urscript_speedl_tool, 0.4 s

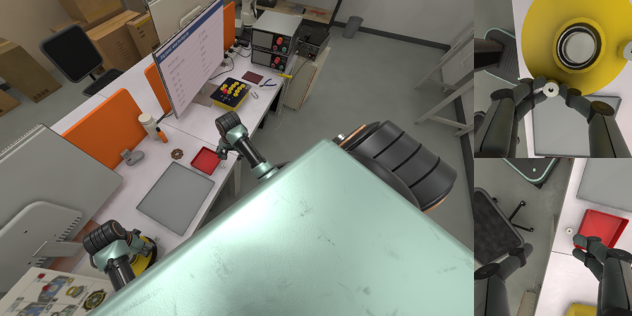R -30 689 397, 0 100 0, -98 0 20, 58, tips 0 -38 145, 12 37 146, -12 37 147. L -359 745 30, 0 100 -4, -88 2 47, 15, tips 0 16 146, 12 -17 147, -12 -15 146. Base. Camera 887, 0 87 49, 100 0 0

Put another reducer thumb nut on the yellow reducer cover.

speedl(in_tool([0.000, 0.000, 0.000, 0.00, 0.00, 0.00]), a=5) # right
rq_move(137) # right
set_thumb([0.000, 0.000, 0.000]) # right
set_index([0.000, 0.000, 0.000]) # right
set_middle([0.000, 0.000, 0.000]) # right
speedl(in_tool([0.000, 0.001, -0.002, 0.00, 0.01, 0.20]), a=5) # left
rq_move(210) # left
set_thumb([0.000, 0.010, 0.001]) # left
set_index([0.000, -0.008, 0.000]) # left
set_middle([0.000, -0.008, 0.000]) # left
set_base([0.000, 0.000, 0.000])
